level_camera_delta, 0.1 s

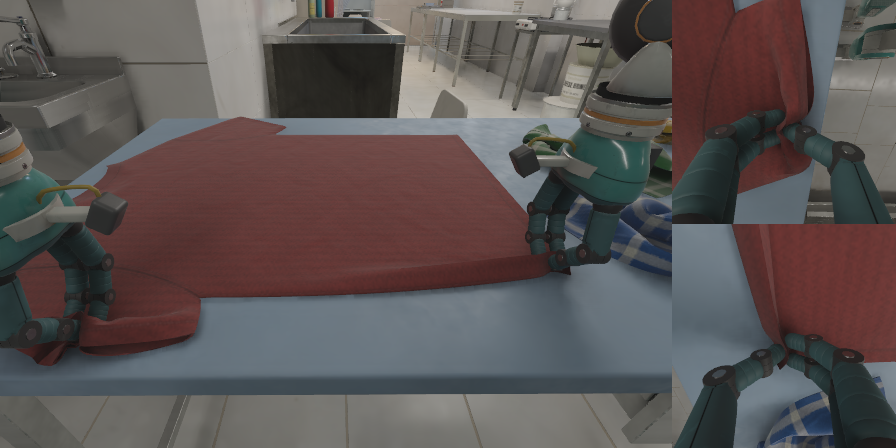R 251 244 292, 0 100 0, 0 0 100, 0, tips 0 -7 143, 12 9 145, -12 9 145. L -237 245 198, 0 100 -1, 0 -1 -100, 0, tips 0 6 142, 12 -7 144, -12 -8 144. Base. Head 0 34. Camera 1061, 0 56 83, 100 0 0

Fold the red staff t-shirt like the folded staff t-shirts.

R500502499500500500500t500518490i500485494m500485494 L500501500500500500500t500484491i500514494m500514494 B500500500
